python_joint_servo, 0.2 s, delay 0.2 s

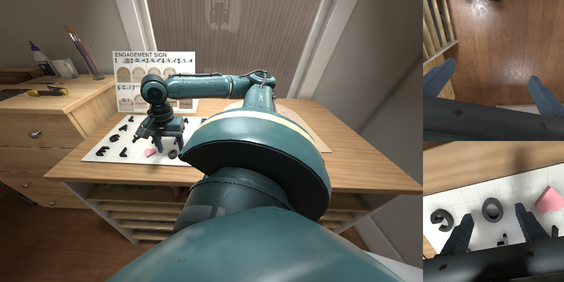R joints 83 93 -76 130 95 -96 113, 301 -376 860, -1 -1 -100, 97 25 -1, 63. L joints 154 34 -120 92 -40 101 -131, 378 175 1136, 0 0 -100, 0 100 0, 110. Torso joints 260. Base. Head -72 40. Camera 56 -81 1198, 24 -73 -64, -95 -31 0
right.servo_j([1.451, 1.621, -1.331, 2.270, 1.650, -1.675, 1.969])
right.gripper.move(0.063)
left.servo_j([2.687, 0.588, -2.091, 1.602, -0.695, 1.762, -2.288])
left.gripper.move(0.110)
torso.move(0.260)
base.move(0.000, 0.000, 0.000)
head.move(-1.253, 0.701)

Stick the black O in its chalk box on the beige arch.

right.servo_j([1.415, 1.625, -1.359, 2.278, 1.610, -1.624, 1.968])
right.gripper.move(0.008)
base.move(0.000, 0.000, 0.001)
